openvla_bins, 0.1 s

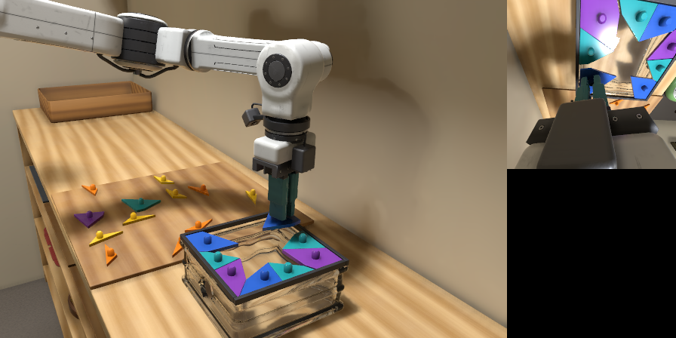R 46 64 708, -2 93 37, -68 26 -69, 11. Base. Camera 440, 2 -93 -37

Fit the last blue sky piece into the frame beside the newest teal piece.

128 130 129 130 128 128 0 128 128 128
